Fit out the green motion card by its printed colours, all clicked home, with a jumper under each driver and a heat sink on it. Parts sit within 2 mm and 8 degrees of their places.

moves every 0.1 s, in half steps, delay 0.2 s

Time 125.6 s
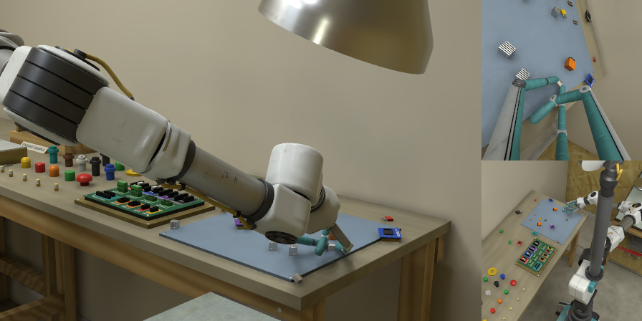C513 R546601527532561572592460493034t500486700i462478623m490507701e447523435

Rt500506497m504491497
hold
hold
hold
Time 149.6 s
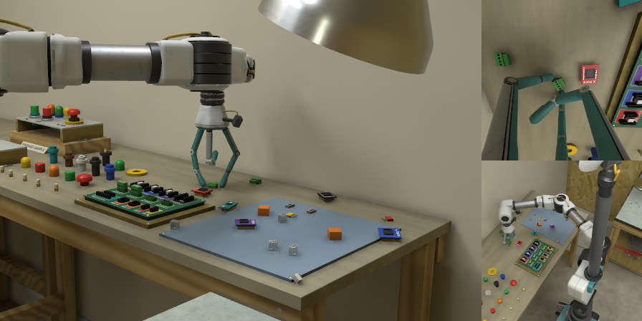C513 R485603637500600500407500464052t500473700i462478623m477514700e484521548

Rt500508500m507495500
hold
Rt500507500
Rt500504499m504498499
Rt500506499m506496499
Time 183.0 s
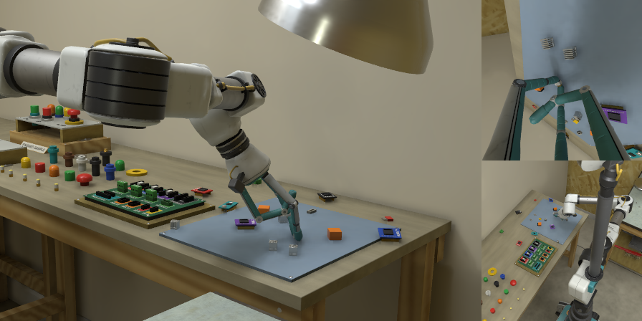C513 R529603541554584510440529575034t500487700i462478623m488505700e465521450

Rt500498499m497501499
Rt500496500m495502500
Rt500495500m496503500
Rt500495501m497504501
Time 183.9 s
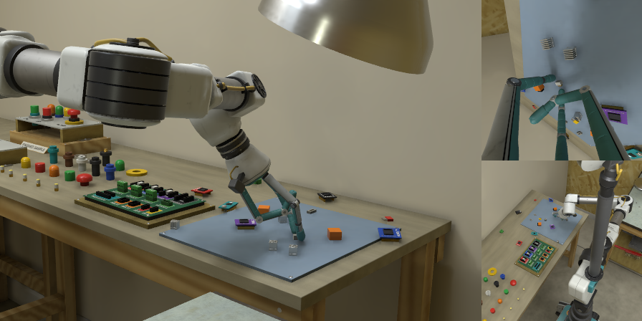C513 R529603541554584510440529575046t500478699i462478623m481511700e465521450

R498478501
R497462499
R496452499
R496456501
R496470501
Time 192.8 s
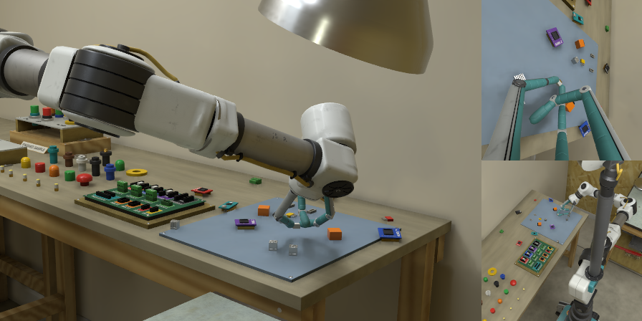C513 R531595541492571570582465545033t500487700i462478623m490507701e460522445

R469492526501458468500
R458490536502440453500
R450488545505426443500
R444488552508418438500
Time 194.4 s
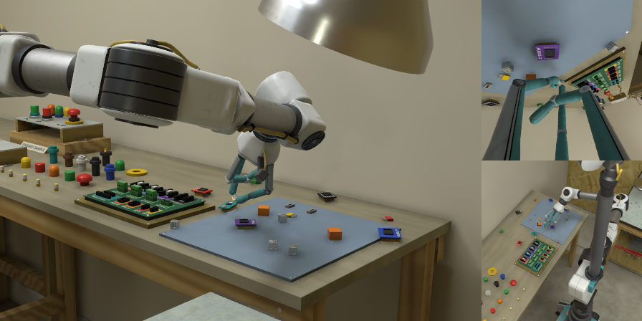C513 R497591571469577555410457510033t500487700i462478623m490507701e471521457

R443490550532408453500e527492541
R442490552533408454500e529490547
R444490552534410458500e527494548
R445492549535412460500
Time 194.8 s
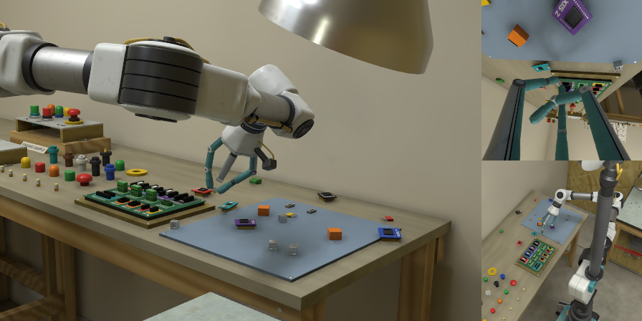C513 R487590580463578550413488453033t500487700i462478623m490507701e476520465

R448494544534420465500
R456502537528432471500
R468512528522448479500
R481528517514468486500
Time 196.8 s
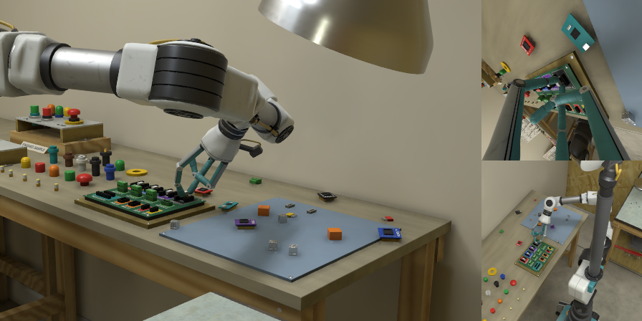C513 R475597591454579542469530410033t500487699i462478623m490507701e482522477

R498502501
hold
hold
R497500499
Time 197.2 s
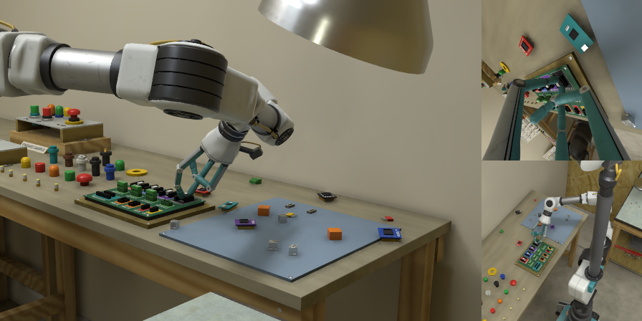C513 R475598591454579542469530410034t500487699i462478623m489506701e482522477

hold
hold
hold
R496498501
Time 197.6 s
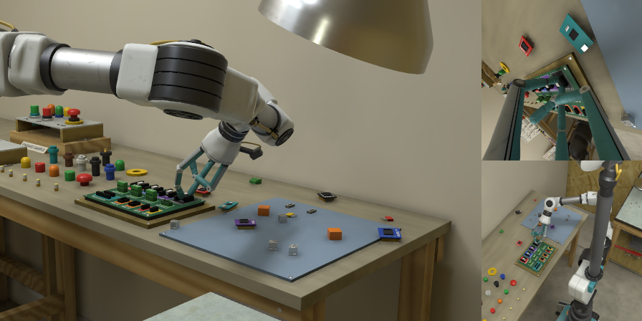C513 R475598591454579542469530410034t500487699i462478623m489506701e482522477

R496496501
R496492501
R497490499
R497490499
hold
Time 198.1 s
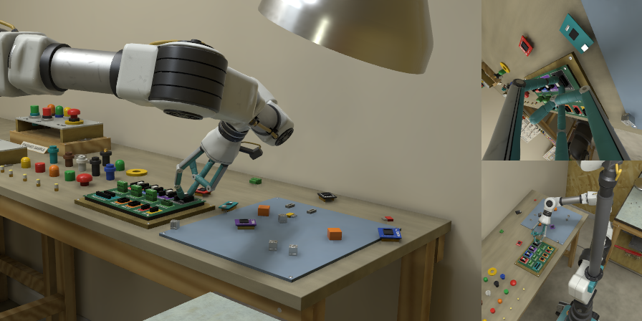C513 R474598591454579542469530410034t500487699i462478623m489506701e482522477

hold
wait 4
R496498501
R494498502502500499500
R494502502
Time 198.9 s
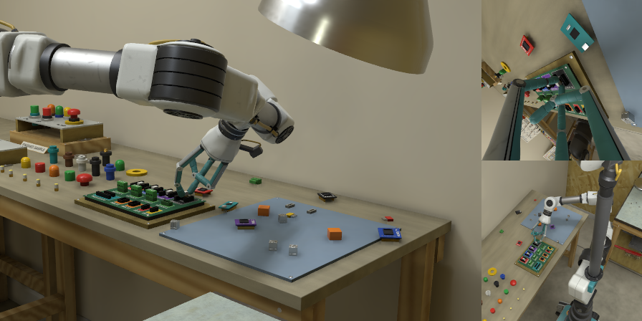C513 R474597591454579542469530410034t500487699i462478623m489506701e482522477

R496502499
R497504499
hold
R497502499
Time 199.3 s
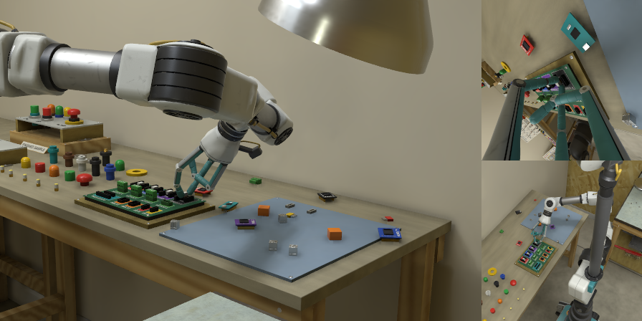C513 R474598591454578542469531410034t500487699i462478623m489506701e482522476

hold
hold
R496498501
hold
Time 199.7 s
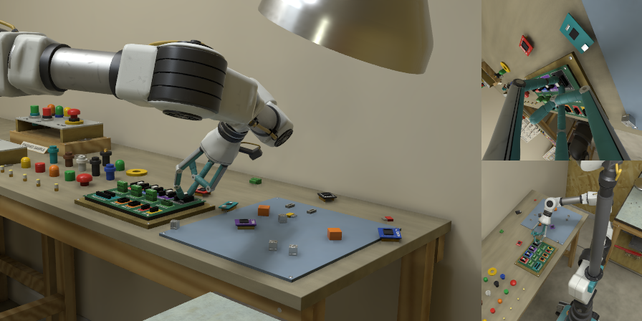C513 R474598591454578542469531410034t500487699i462478623m489506701e482522476

hold
hold
Rt500494500m494504500
Rt500495499m495503499
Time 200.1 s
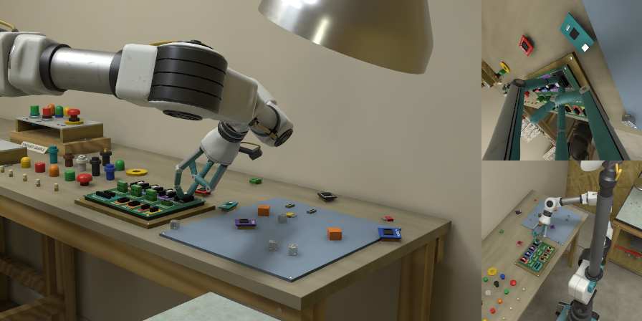C513 R474598591454578542469531410034t500487699i462478623m489506701e482522477

Rt500495499m495503499
Rt500498500
Rt500500501m500501500
Rt500501501m501500500
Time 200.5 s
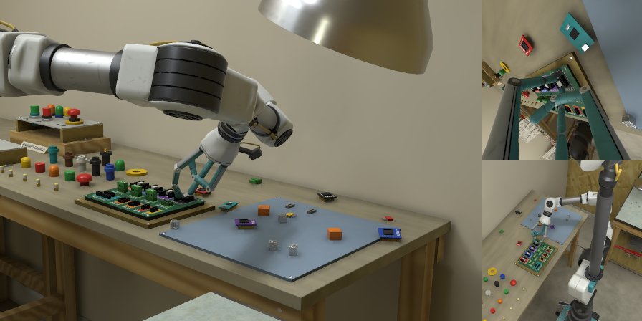C513 R474598591454578542469531410042t500481699i462478623m484509700e482522477

hold
Rt500501500
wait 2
R497492499499498496500
R496486499496492489500
R494476500493480475500e508476516
R490470501488466460500
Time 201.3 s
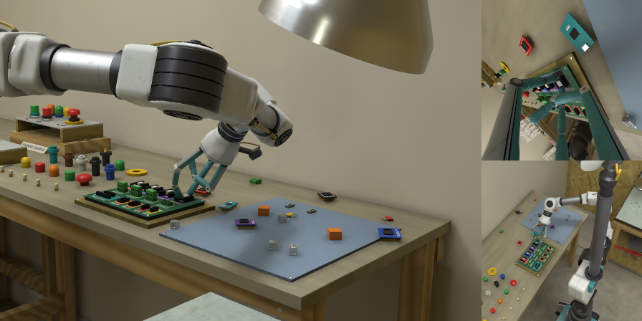C513 R474598591455579542470531410041t500482699i462478623m484509700e482522477

R491472503478450444500
R489478504470438434500
R489484506465432436500
R489488506462434441500
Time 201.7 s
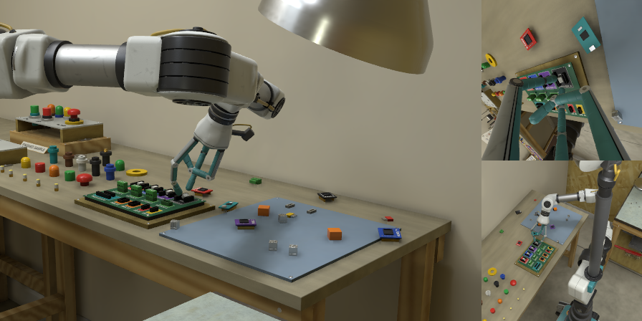C513 R474595590470592525499526404041t500482699i462478623m485509700e486514487

R489492506465444455500
R491494505471456466500
R492496503481472481500
R494496502490486489500
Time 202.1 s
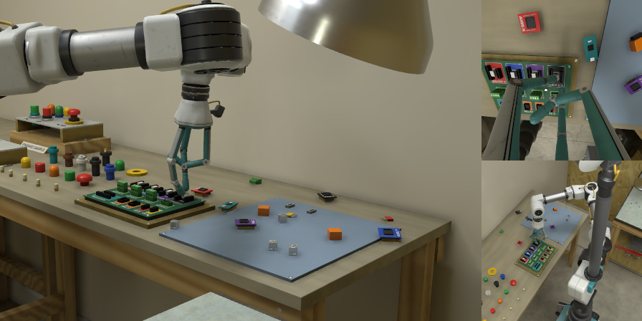C513 R474594589498600498541499409041t500482699i462478623m485509700e489506506

hold
R497498499499498498500
hold
hold
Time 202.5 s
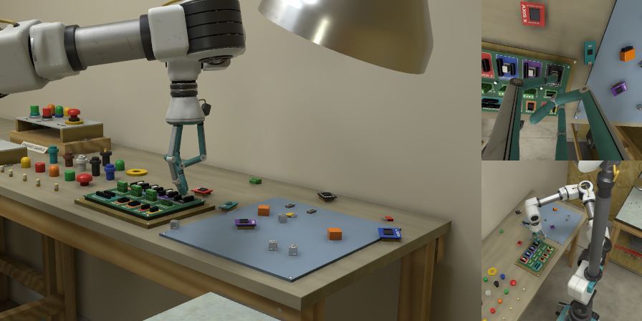C513 R475593589506599491549490413041t500482699i462478623m485509700e489504510

hold
R496500499
R496502499
R496506499
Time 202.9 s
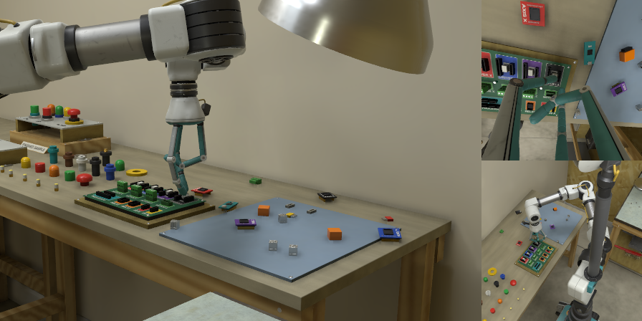C513 R475594589505599491549490414041t500482699i462478623m485509700e489504510

R496510501
R498514501
R498514501
R499516498t500497502
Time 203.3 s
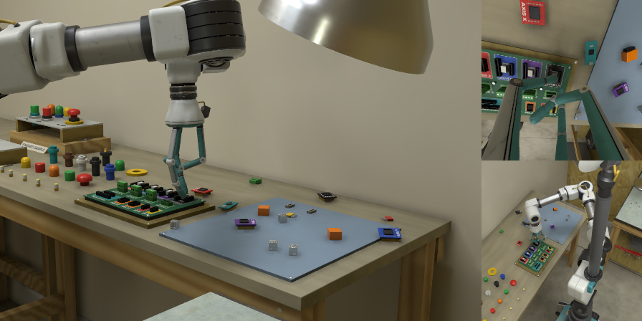C513 R474595589505599491549490413039t500484699i462478623m485509700e489505511

R499516498t500494503
R501516496t500490505
R501518496t500486506
Rt500483506
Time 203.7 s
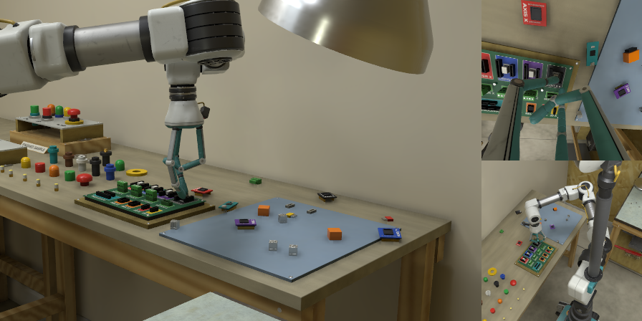C513 R474595590505600492549491413038t500486698i462478623m485509700e489505511

Rt500480505
Rt500478505
R499520498t500476504
Rt500475504
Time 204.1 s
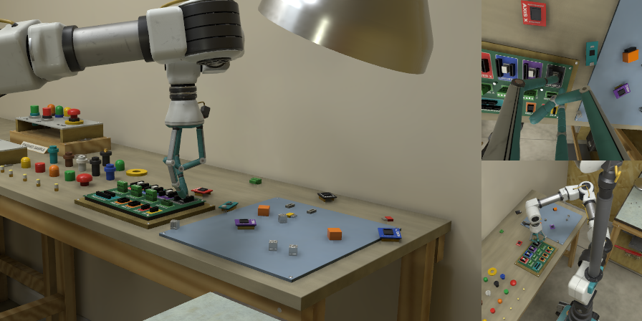C513 R474595589505600493549491413039t500484700i462478623m485509700e489505510

Rt500488502
R496516501
R496512501t500493502
R497504499
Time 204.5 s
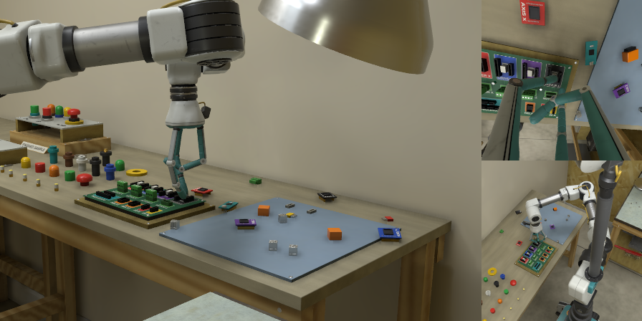C513 R474595589505600493549491413040t500483698i462478623m485509700e489505510

R497496499
R501490502497504499500
R504486511499512498500e499488503
R513478530505530496500
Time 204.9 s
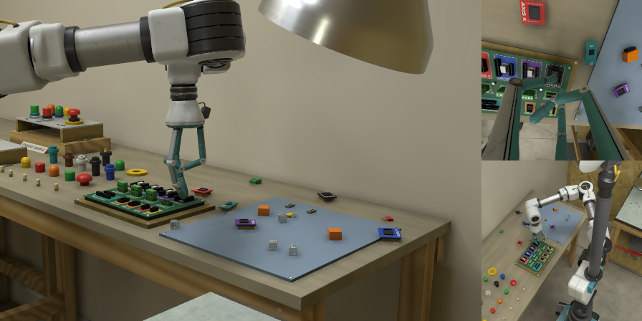C513 R475595589505600492549490413042t500480700i462478623m485509700e489505510

R525472546510550492500t500498501
R536472566514572491500
R548476581518588490500t500499500
R551486590521598493500e496492550
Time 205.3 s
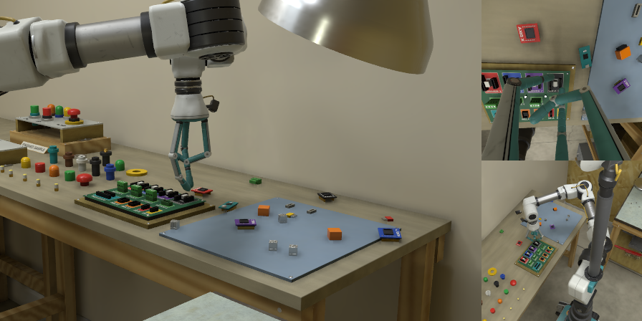C513 R479591597507600495523493403046t500474701i462478623m485509700e489503515

R554498591521602493500e496498554
R554506593522602496500e495506559
R554514593524602496500
R554514593525602498500
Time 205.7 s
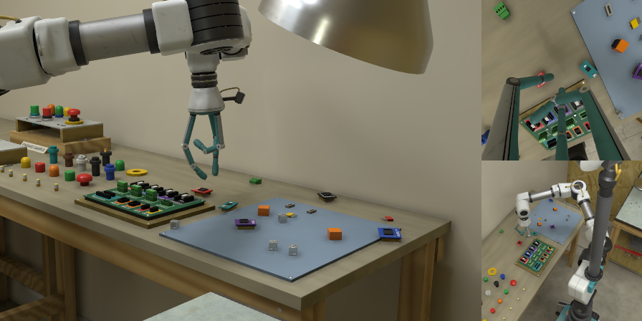C513 R489590613509600502463505407046t500474701i462478623m485509700e488502525

R554514591527600499500
R554516591527600503500
R554516591527600505500
R550514586528596507500
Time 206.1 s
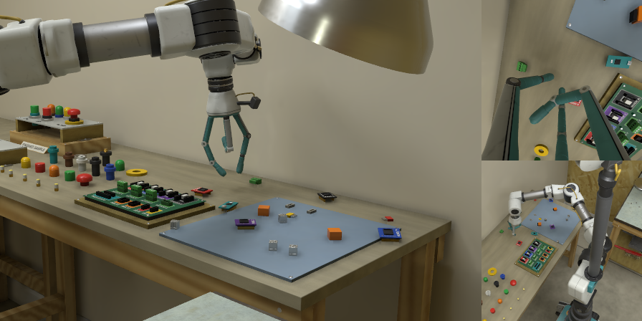C513 R500593631513599510416516449046t500474701i462478623m485509700e487505536

R546512581525588506500
R539508567523572505500e486518550
R529508551518556504500e487514543
R518504532511536502500
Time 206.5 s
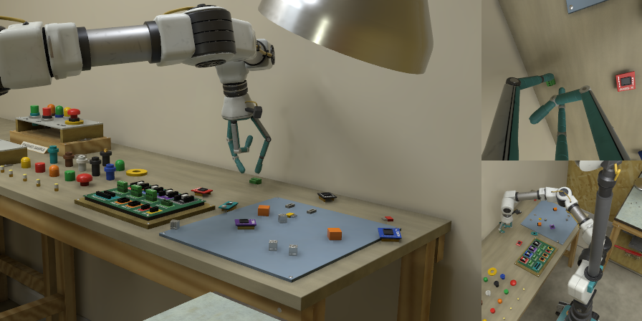C513 R509596646515597517401515503046t500474701i462478623m485509700e484509547

R507500514507520502500
R502498506
hold
hold
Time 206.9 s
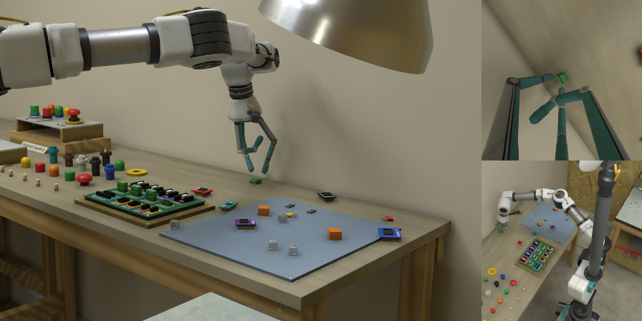C513 R512597650517597519403513520046t500474701i462478623m485509700e483510550

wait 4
R495498498
hold
hold
hold
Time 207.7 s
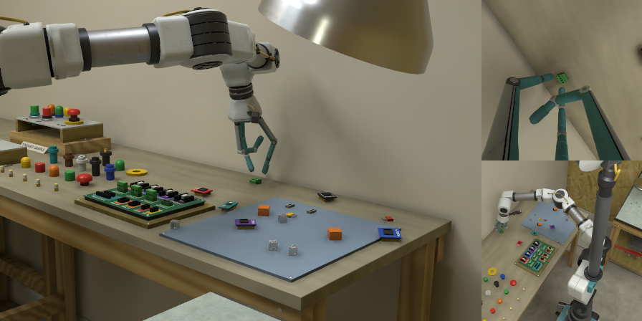C513 R512597650517597519403513520046t500474701i462478623m485509700e483510550

Rt500492500m493504500
Rt500497499
Rt500501499m494503500
Rt500504499
hold
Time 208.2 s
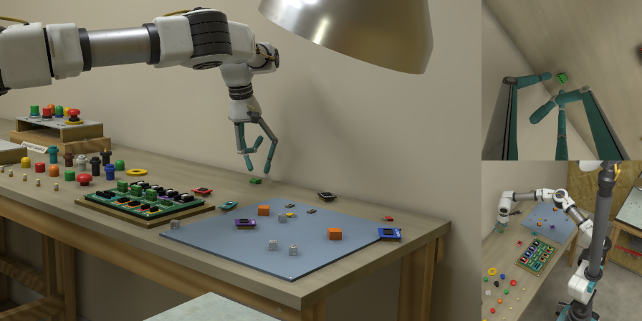C513 R512597650517597519403513520053t500471700i462478623m478513700e483510549

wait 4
R497502499
R497508499
R497518499
R497526499500498500500
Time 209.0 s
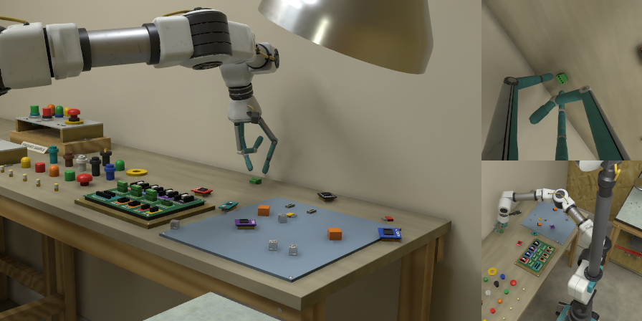C513 R512598650517597519403513520052t500473700i462478623m477513700e483510550

R496528499
R497524499
R498514501
R497508499
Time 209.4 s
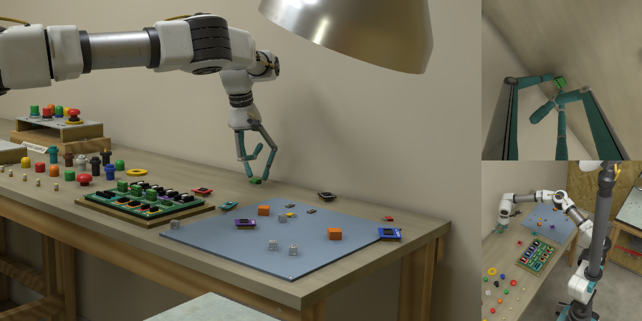C513 R512603650517597520403513520052t500473700i462478623m477513700e483513550

hold
hold
hold
hold
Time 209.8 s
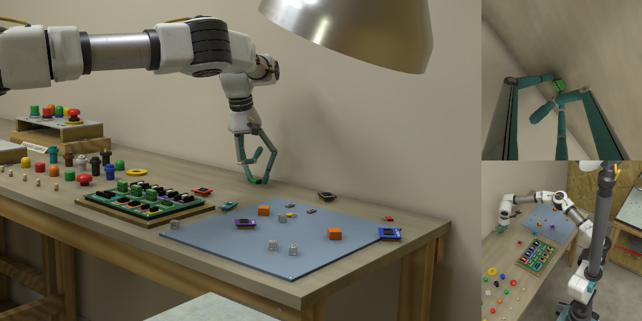C513 R512604650517597520403513519052t500473700i462478623m477513700e483513550

hold
Rt500508500m508496500
hold
Rt500507500
Rt500504499m504497499
Rt500506498m506495498
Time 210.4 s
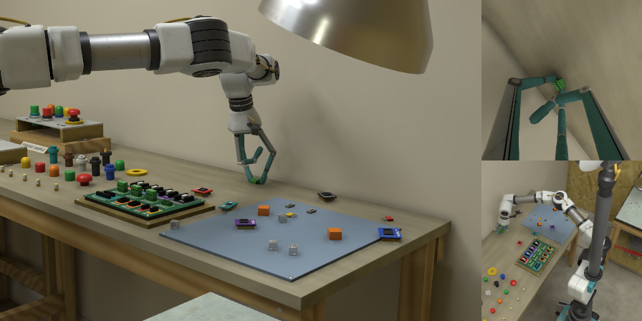C513 R512604650517597520403513519044t500480700i462478623m483511700e483513550

Rt500508498m508494497
Rt500509498m509492496
Rm510490496
Rm508488496
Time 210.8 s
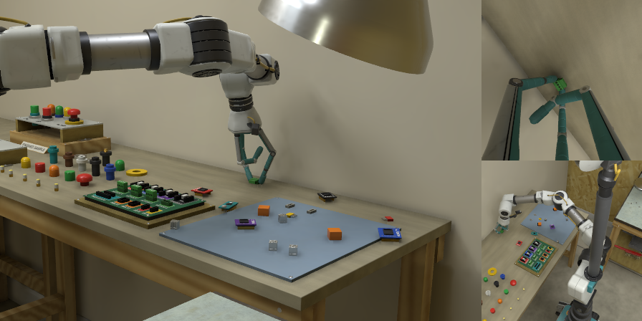C513 R512604650517597520403513520041t500482699i462478623m484511700e483513550

Rm507487496
hold
hold
R498494501
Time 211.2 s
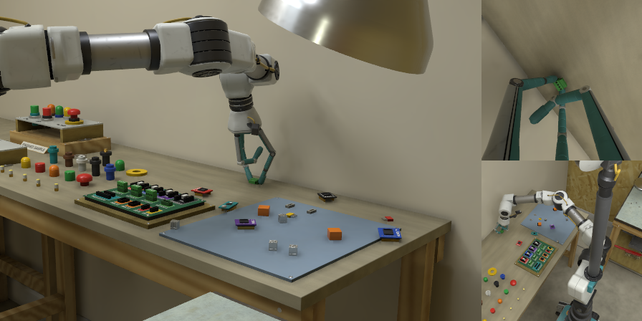C513 R512604650517597520403513519042t500482700i462478623m483510700e483513550

R496490501
R496482501
R496476499
R497474499
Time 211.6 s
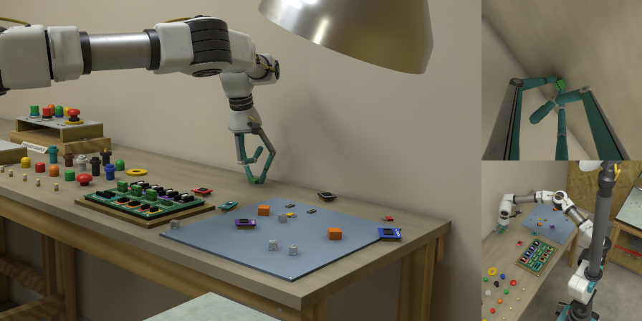C513 R512603650517597520403513519042t500482700i462478623m483510700e483513550

R497474499
R497480499
R497486499
hold
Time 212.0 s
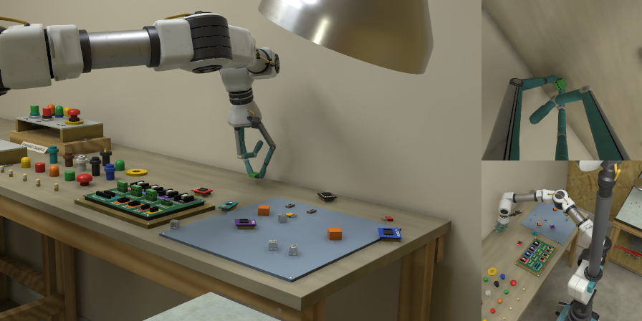C513 R512599650517597520403513519042t500482700i462478623m483510700e483511549

hold
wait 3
R498496494500498500500
R500494481500492500500
R504490452496480501500
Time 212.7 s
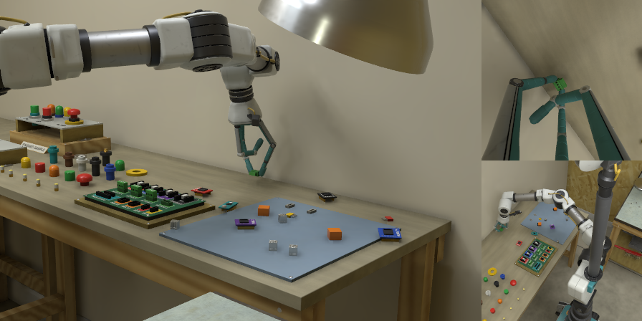C513 R512598650517597520403513519042t500482700i462478623m483510700e483511549

R511486418494466500500
R517482381492448503500
R521478357492438503500
R523476343493430505500
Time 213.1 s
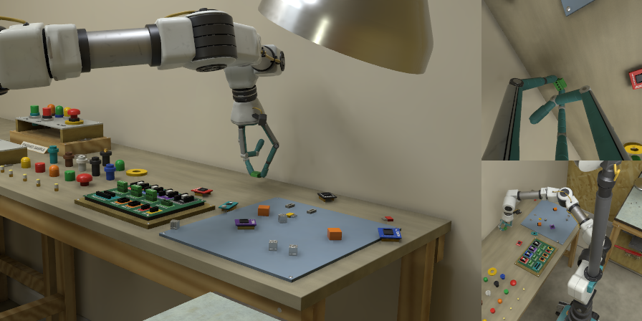C513 R514597637513597519401513500042t500482700i462478623m483510700e487510536

R522476340495428504500
R524478339497428503500e502506361
R524478339497428503500e492510365
R524478339499426503500e486514376
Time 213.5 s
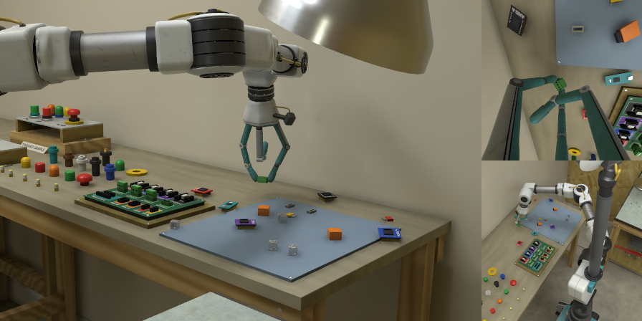C513 R518593609502598520410511458042t500482700i462478623m483510700e490511509

R522480340499426504500e476518379
R522480340503426503500
R521484338503428503500
R522490346506430504500
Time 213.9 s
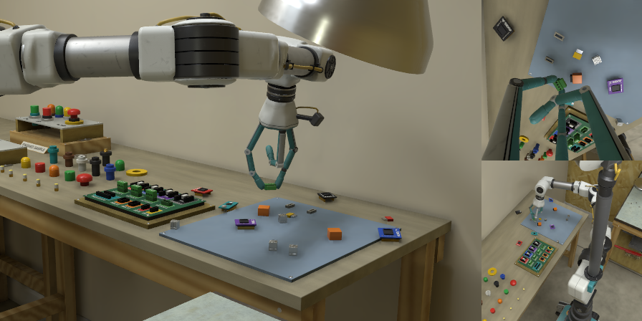C513 R521590580492598519437510423042t500482700i462478623m483510700e486513487

R522496359506436504500
R516514384507446502500
R511530411505460502500
R506546445503474501500
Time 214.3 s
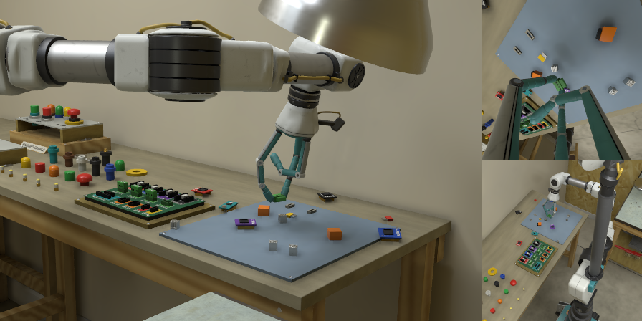C513 R525590554482597518471513405042t500482700i462478623m483510700e480516472

R503550471500486500500
R500538489
R497522497
R497508499
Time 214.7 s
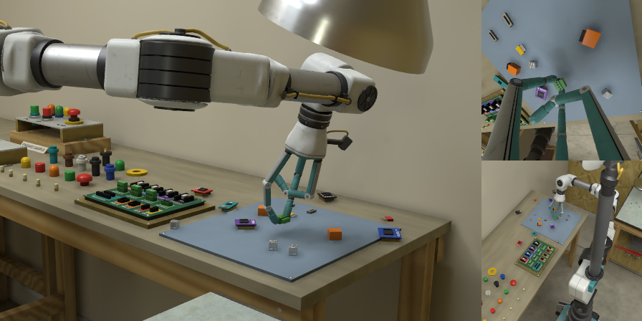C513 R526598546480596517483514402042t500482700i462478623m483510700e479519469

R496504499
R496506501
R496508501
R498510501
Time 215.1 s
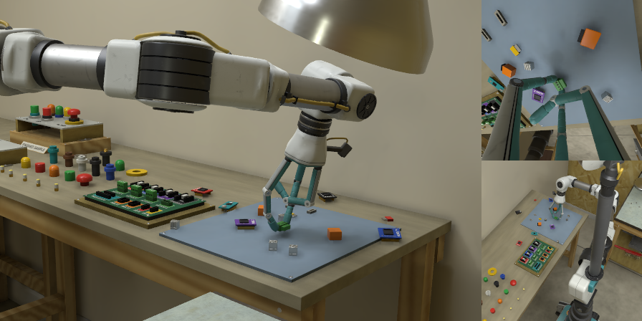C513 R526600546480596517483513402042t500482700i462478623m483510700e479519469

R497508499
R497506499
hold
hold
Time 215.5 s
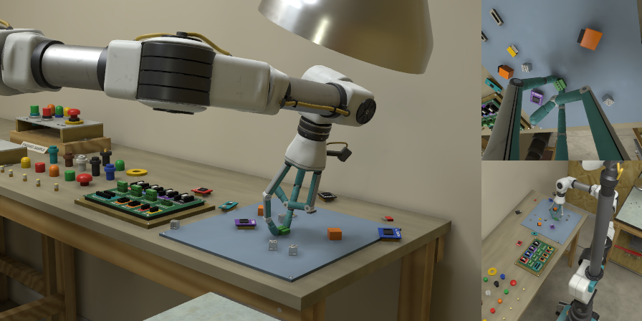C513 R526602546480596517483513402042t500482700i462478623m483510700e479519469

hold
Rt500493500m493504500
Rt500494499
Rm494504499
Rt500494500m497503500
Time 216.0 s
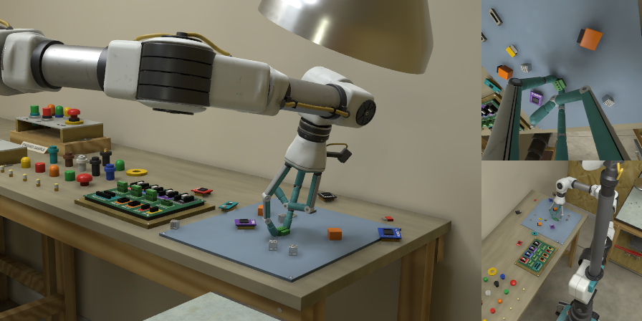C513 R526603546480596517483513402049t500477699i462478623m478512700e479519469

Rt500496500m499500500
Rt500498501m501499501
hold
Rt500501500
hold
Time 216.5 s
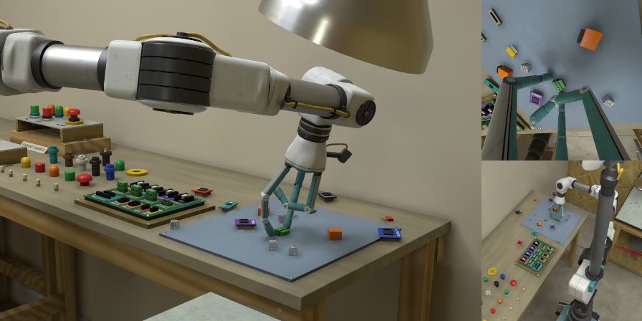C513 R526603546480596517483513402052t500473699i462478623m477513700e479519469

hold
R494490502499500496500
R491480505493500492500
R482462510479500478500
R473452518464500460500
R463458526449502440500
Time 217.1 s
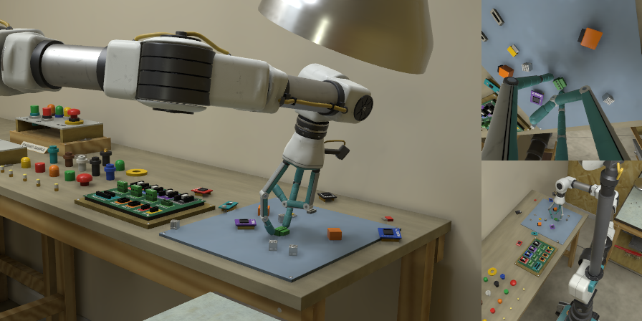C513 R525600546485598512483510402052t500473699i462478623m477513700e479518469

R458472532440502428500e532468572
R460490536437502423500e542464608
R463500534439502424500e545470635
R469506526450502437500e537484633
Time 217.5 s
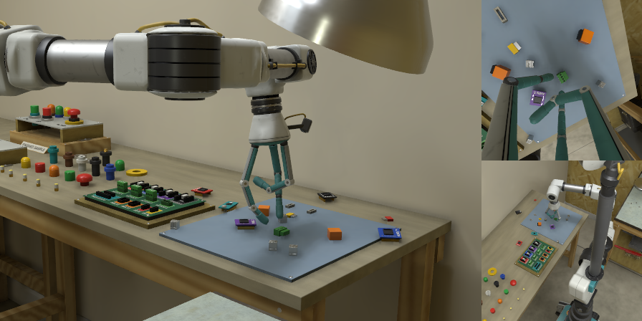C513 R521595549524595479481483403052t500473699i462478623m477513700e483513479

R477508519462502452500e525498614
R484506510477502470500e514500576
R491504503488502483500
hold
